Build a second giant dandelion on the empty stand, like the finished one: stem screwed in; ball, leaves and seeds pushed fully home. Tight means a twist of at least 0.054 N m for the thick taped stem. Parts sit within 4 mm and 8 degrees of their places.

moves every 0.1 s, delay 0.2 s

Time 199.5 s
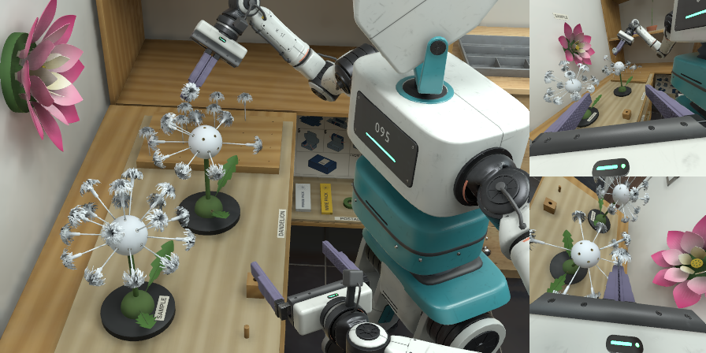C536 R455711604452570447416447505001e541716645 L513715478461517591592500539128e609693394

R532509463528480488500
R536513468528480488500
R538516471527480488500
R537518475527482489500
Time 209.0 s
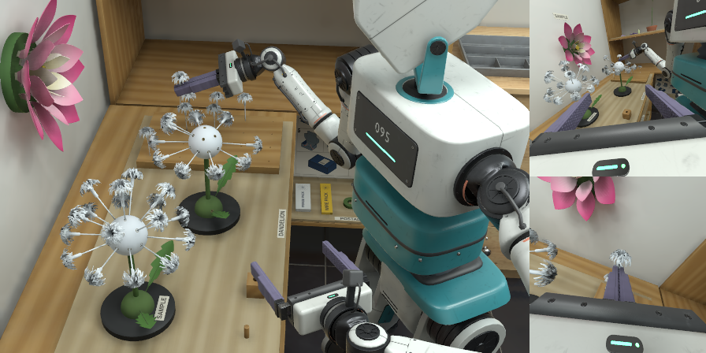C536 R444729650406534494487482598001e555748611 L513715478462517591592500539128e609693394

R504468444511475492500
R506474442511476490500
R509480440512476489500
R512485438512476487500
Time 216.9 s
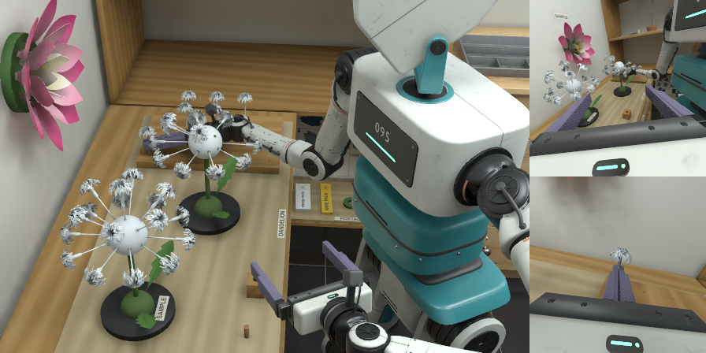C536 R419773650402517494494500600001e537750601 L513715478461517591592500539128e609693394

hold
R500492500
R500482500
R501472500
R504463499501499501500e508500504
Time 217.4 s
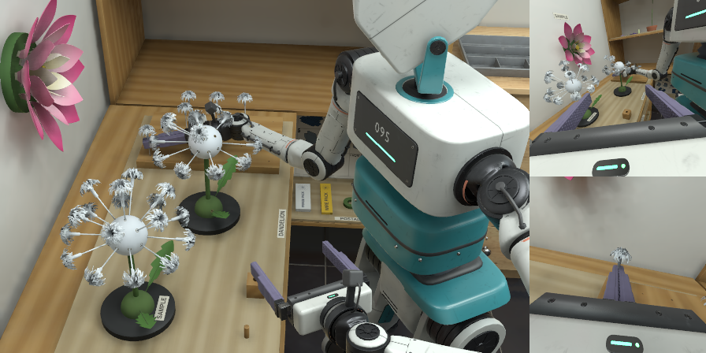C536 R419771650402517494494500600001e538750601 L513715478461517591592500539128e609693394

R513452495503495503500e513500507
R522446490504491505500e518499511
R529444485507486508500e520497514
R533445479509483510500e518496515
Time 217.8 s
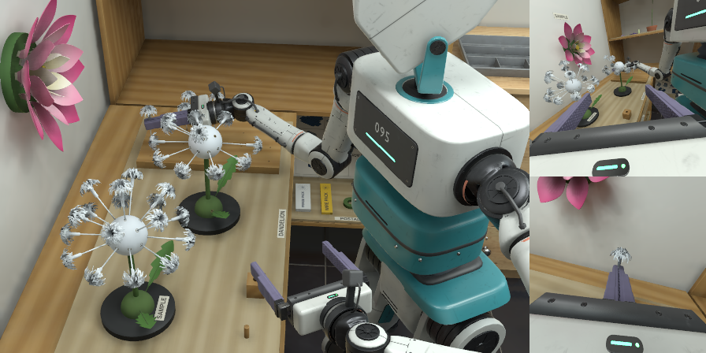C536 R423753649402515490490497599001e543750603 L513715478462517591592500539128e609693394

R533447473511481510500e515495516
R533449467513479510500e511493518
R534453461515477509500e508491519
R536458456516476508500e506490519
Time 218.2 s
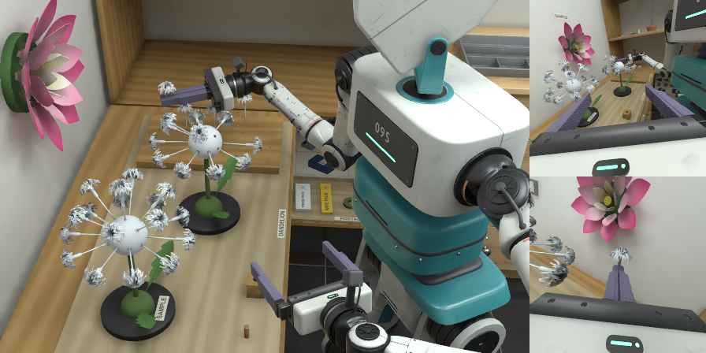C536 R437729638406506467467480592001e551748609 L513715478462517591592500539128e609693394

R538465453518475508500
R541471451518475507500
R545478451518476506500
R548483451518476505500
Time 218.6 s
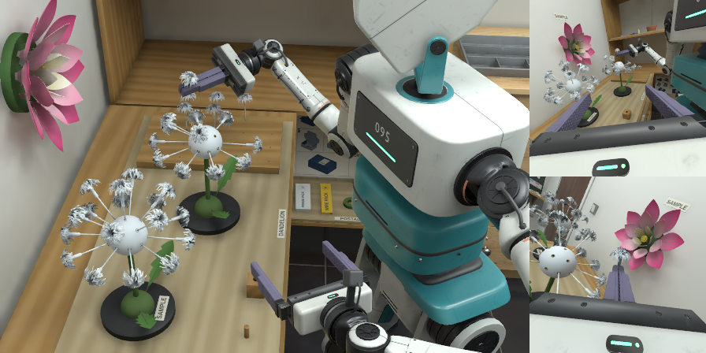C536 R453713619422509438442454567001e555744617 L513715478462517591592500539128e609693394

R551488454518477504500
R552493456518478503500
R547501456516480503500e513490511
R537508457514483502500e516489511
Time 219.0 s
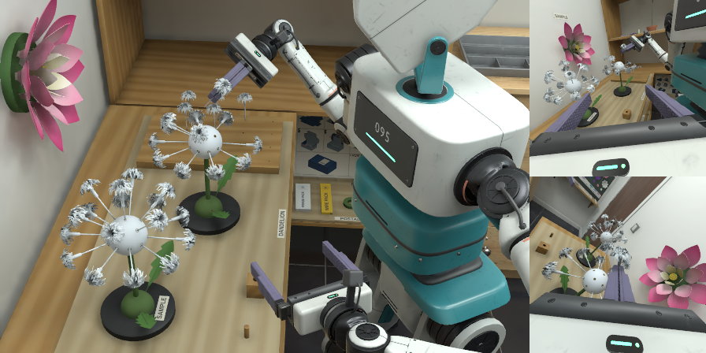C536 R474706598445525420428437530001e559740624 L513715478462517591592500539128e609693394

R517513465508488501500e509495505
R498516475503494500500
R491514486
R492509495
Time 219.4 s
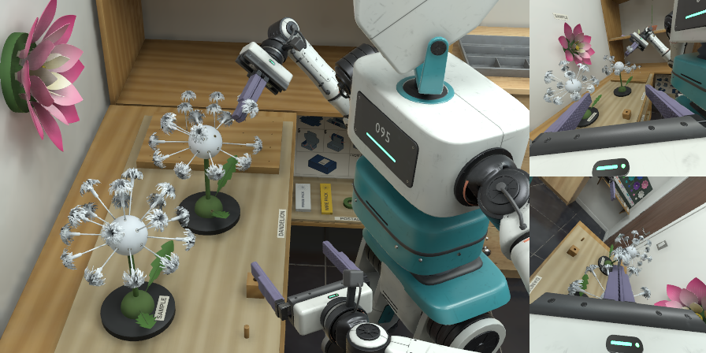C536 R486710582461539416426433503001e565737627 L513715477461517591592500539128e609693394

R493506501
R494506503
R497504502
hold
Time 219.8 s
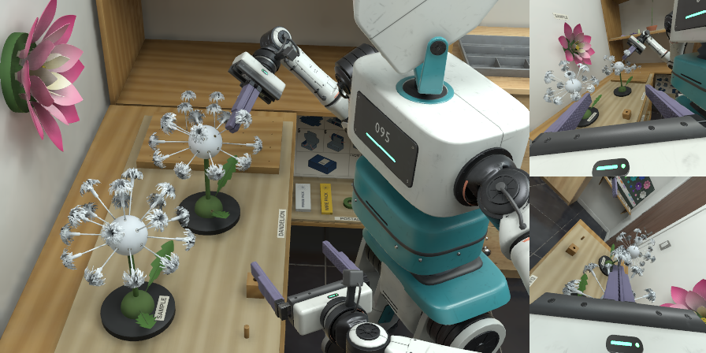C536 R482715580462539416426433502001e564738626 L513715478461517591592500539128e609693394

hold
R498502502501500501500
R496504504
R495504504
R495504503
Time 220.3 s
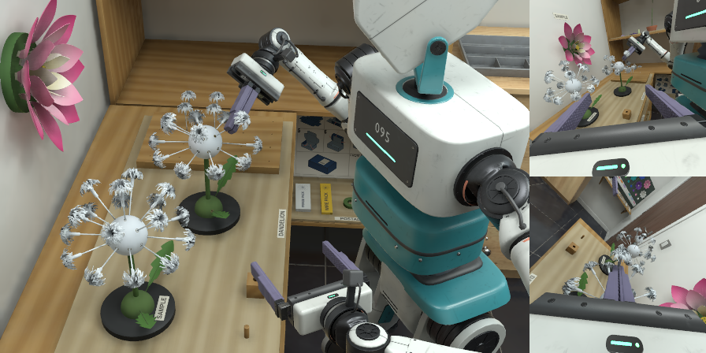C536 R482716580462539416426432502001e564738626 L513715478461517591592500539128e609693394

R496505503
R494507504
R493507505
R493506505
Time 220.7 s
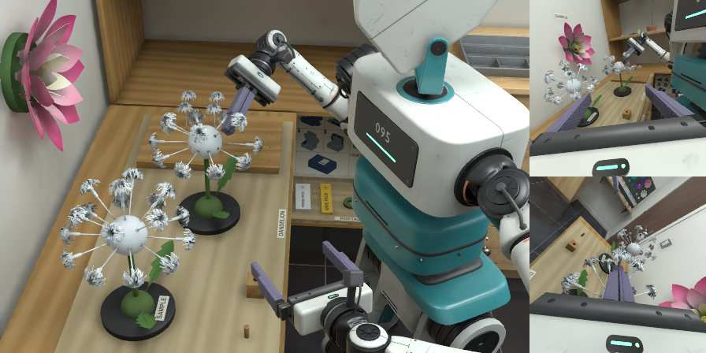C536 R480717581462539416427432502001e563738626 L513715477461517591592500539128e610693394

R496504503
R499503501
R500501501
R500500501
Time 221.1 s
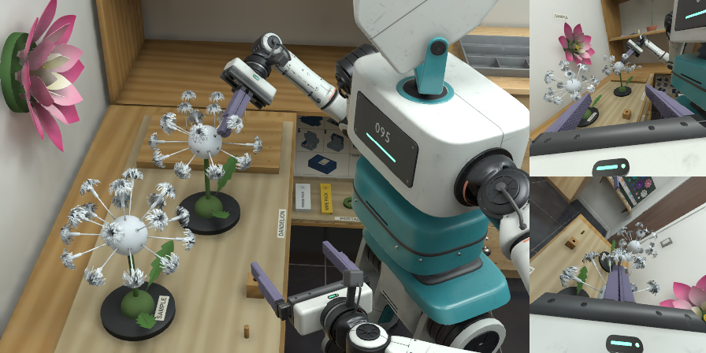C536 R478720583462539416427432502001e562738626 L513715477461517591592500539128e610693394

hold
hold
R500500500500500500513
hold
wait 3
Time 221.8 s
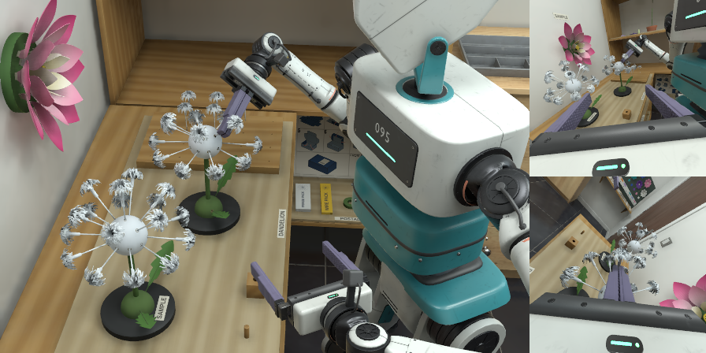C536 R478720583462539416427432502001e562738626 L513715478462517591592500539128e609693394

hold
hold
hold
R503496507
R507493517500501500500
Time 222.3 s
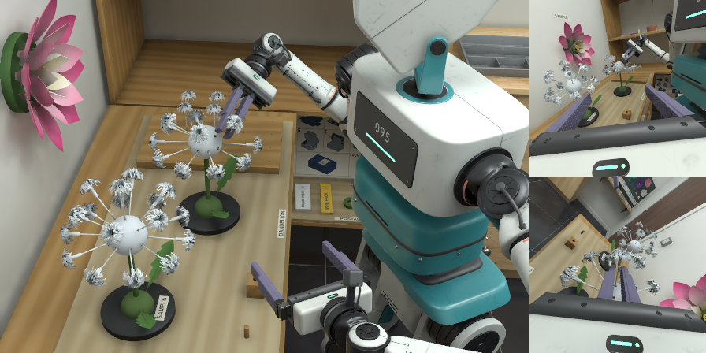C536 R478720583462539416427432502014e562738626 L513715478461517591592500539128e609693394

R511489531500503499500
R513487544499507496500e514486513
R510493555496515492500e522485510
R506504562494522489503e526490502
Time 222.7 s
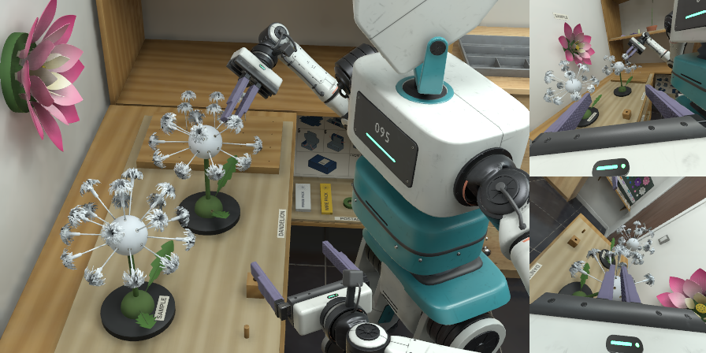C536 R481716593459539418426433505014e564737628 L513715477461517591592500539128e609693394

R505516563493526486500
R505525561492528486500
R507531560492528486500
R509534558493527487500
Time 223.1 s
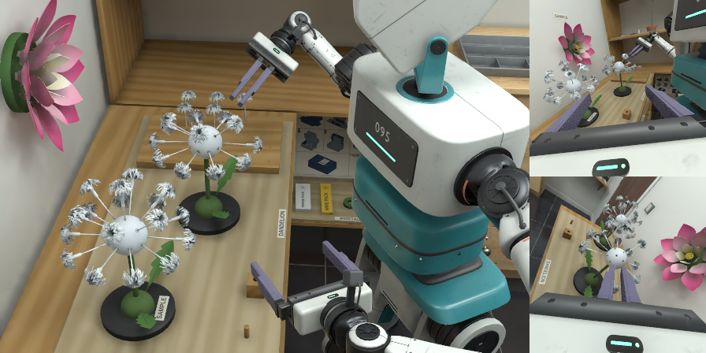C536 R485719619441541431422449536017e574732629 L513715478461517591592500539128e609693394

R511536556494527488500
R512538555493526488504
R513539555493526489500
R513539555494526489500
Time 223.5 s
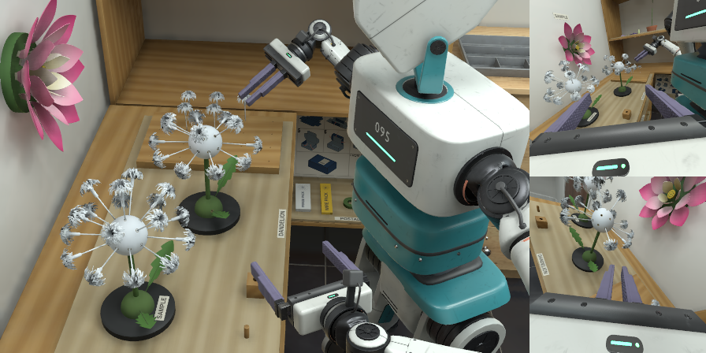C536 R488732641426546450434466567017e584732624 L513715478462517591592500539128e609693394

R513539554494526489500
R512539555493528489503e501502497
R510539557493530489500e497503499
R506537557493531489500e494502503
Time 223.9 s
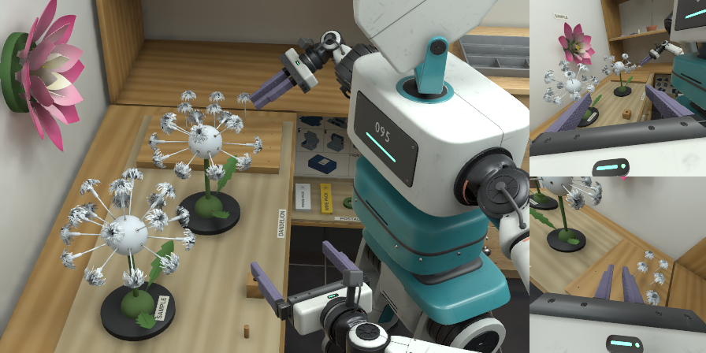C536 R495751669420556478465486593024e588731622 L513715478461517591592500539128e609693394

R496532551494530490500e488502507
R486528542496526491500e482503509
R478526526498515494500
R475524512500506498500
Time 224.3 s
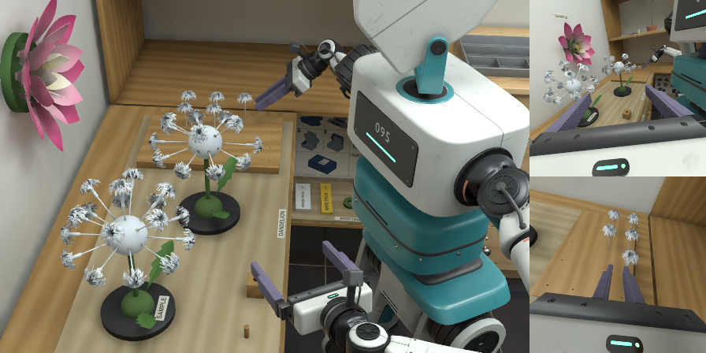C536 R496767692426567506508499600024e585732623 L513715478461517591592500539128e609693394

R478520505
R484514502
R491506500
R497502500
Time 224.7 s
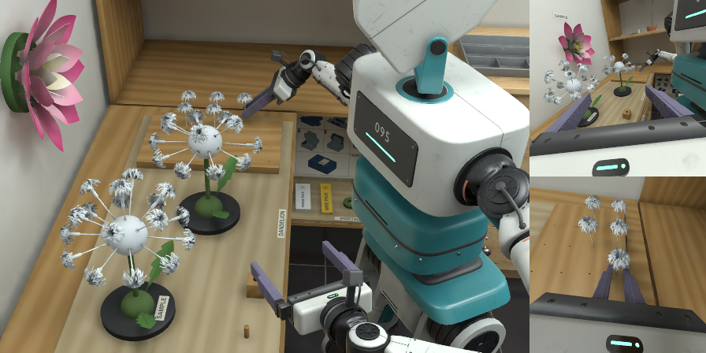C536 R487776697429570512517500599024e577734626 L513715478461517591592500539128e609693394

hold
hold
R500499499500500500476
hold
R500500500
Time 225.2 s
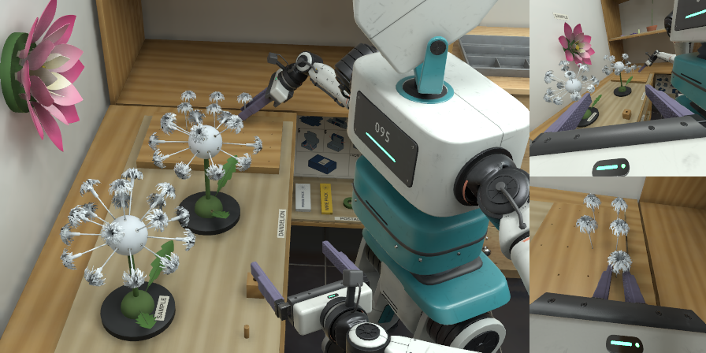C536 R486778697429570512517500599024e575734626 L513715478461517591592500539128e609693394

hold
hold
hold
R500493500
R500484500
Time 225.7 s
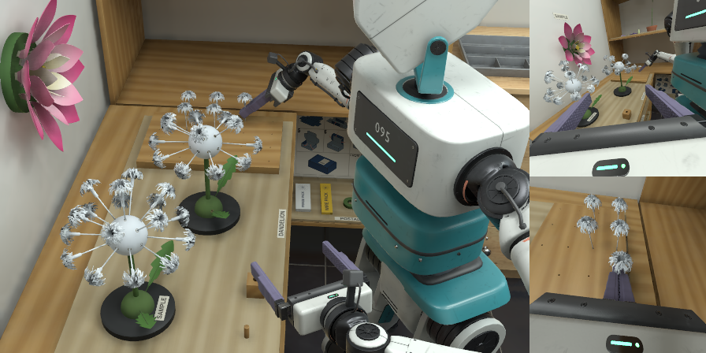C536 R486777697429570512517500599001e575734626 L513715478461517591592500539128e609693394

R500475500
R500470497497501501500
R502470486489506503500e505498499
R505475475481512504500e507504491
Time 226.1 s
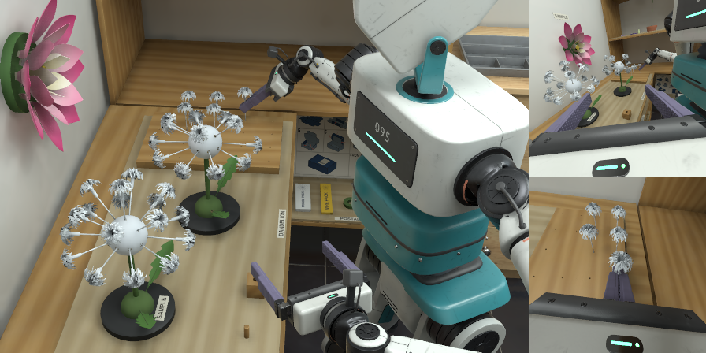C536 R486771697429570513517499599001e577732628 L513715478461517591592500539128e609693394

R506482466474517504500e509508486
R507487461469518504500e509509484
R507487460467519503500e507508485
R507485460467519501500e506507487
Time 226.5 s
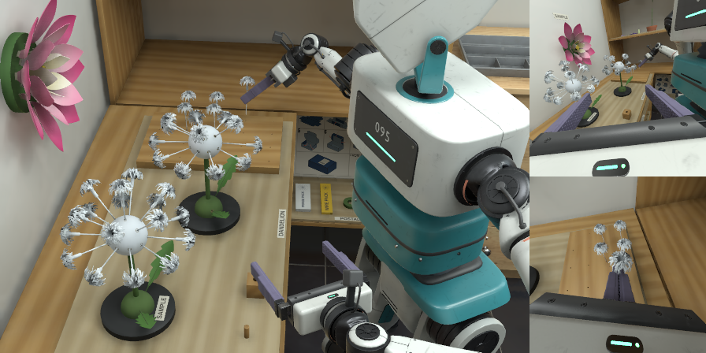C536 R487760687427568507532526591001e580733625 L513715478461517591592500539128e609693394

R507482460467518499500
R507480460466517498500
R507479461466517496500
R507478461466517494500
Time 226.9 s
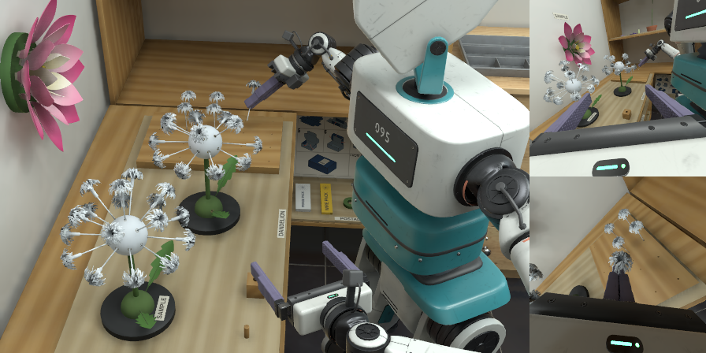C536 R491753670426567494553564556001e583736619 L513715478461517591592500539128e609693394

R506477461467517492500
R505478462468517491500e500499500
R505479463469517489500e506493504
R504481463469516488500e513486509
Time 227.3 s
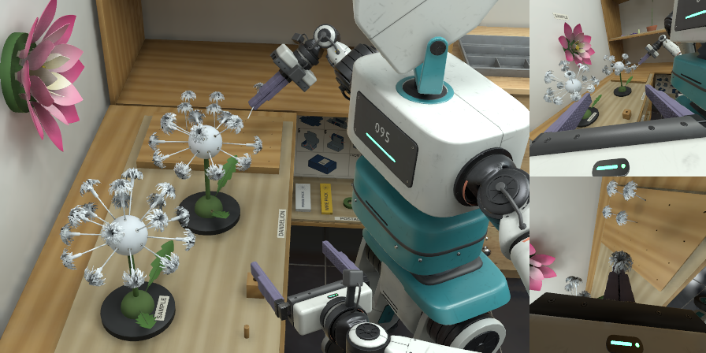C536 R494743653428567480567574504001e585736617 L513715478461517591592500539128e609693394

R504483463469516486500
R503485463470516484500
R501488463471516483500
R500492463472517481500
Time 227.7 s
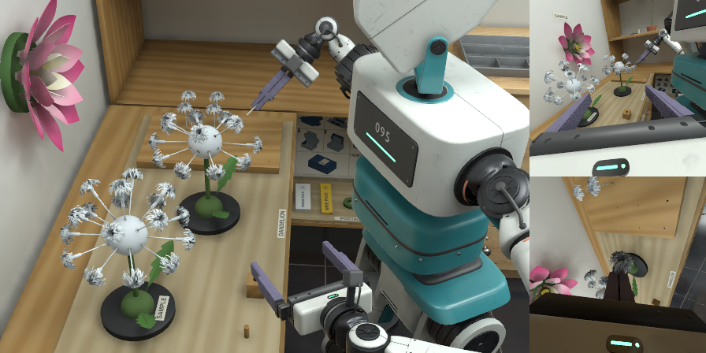C536 R496735636433567467573551455001e589732620 L513715478461517591592500539128e609693394

R498498462473517479500
R493502462475516479500
R487507466482512483500
R482510471488508489500
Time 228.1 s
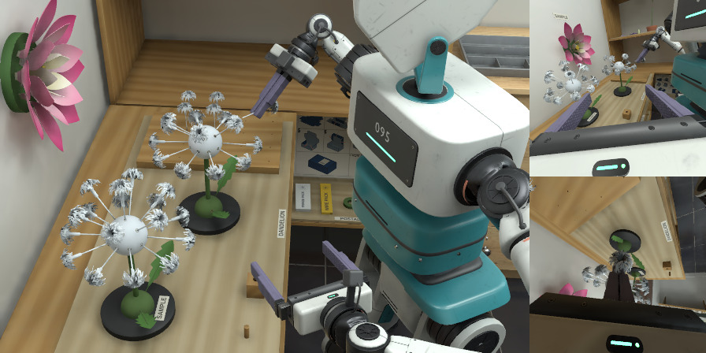C536 R495732620443568455566505425001e589729624 L513715478461517591592500539128e609693394

R484508480494504495500
R488504489
R491501494500500500500
R493500495
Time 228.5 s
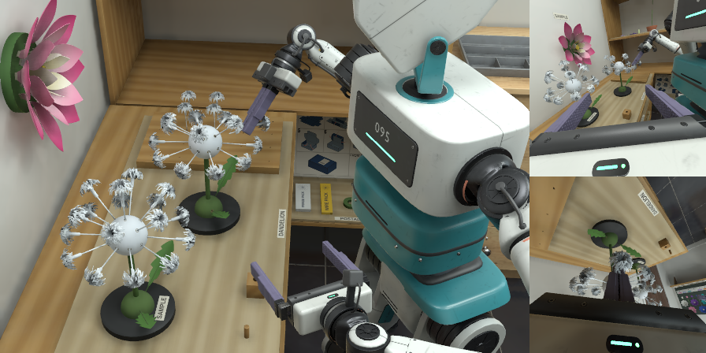C536 R489735607449569448554478419001e585728627 L513715478461517591592500539128e609693394

R495500498
hold
hold
hold
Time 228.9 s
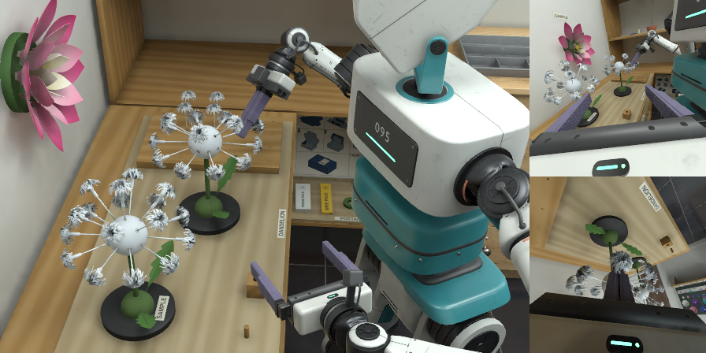C536 R486735605449569448554478419001e583729628 L513715478461517591592500539128e609693394

R498499498
R495499496
R494499496
R495499497
R495500497
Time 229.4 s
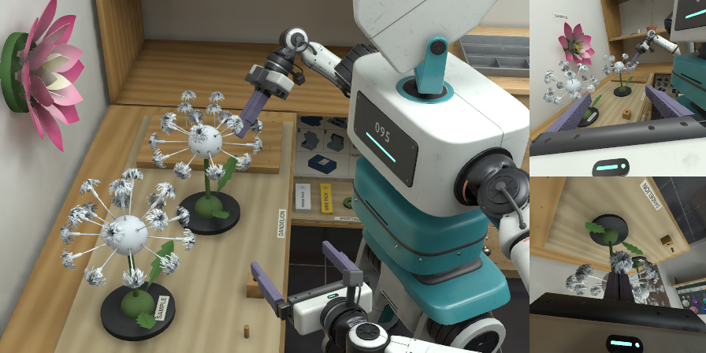C536 R485735604449569448554478419001e582729629 L513715478461517591592500539128e609693394

R493501495
R492500495
R493499495
hold
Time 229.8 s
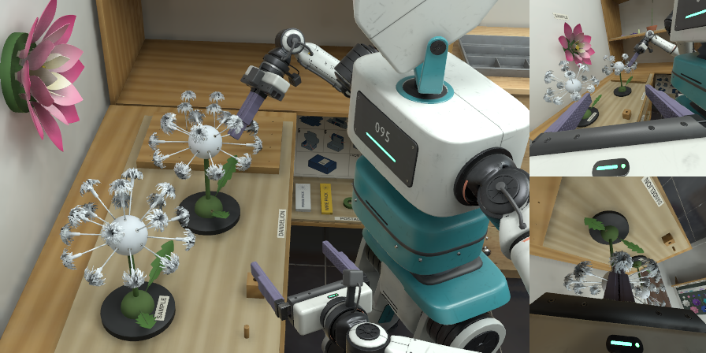C536 R482735603449569448554478419001e580729630 L513715478461517591592500539128e609693394

R499500499
hold
hold
R500500500499500501513
